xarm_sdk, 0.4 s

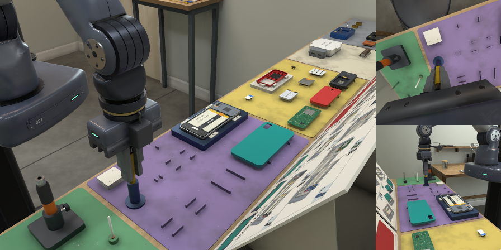R 459 -108 78, -2 0 -100, 32 95 -1, 11. Base. Camera 713 -456 449, -33 77 -55, 92 38 -1
arm.set_servo_cartesian([459.1, -107.9, 77.6, -179.5, -0.9, 161.4])
arm.set_gripper_position(86)
base.move(0.0, 0.0, 0.0)

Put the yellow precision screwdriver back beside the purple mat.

arm.set_servo_cartesian([457.2, -106.9, 76.2, -179.1, -0.8, 160.6])
arm.set_gripper_position(1)
base.move(0.0, -0.2, 0.0)
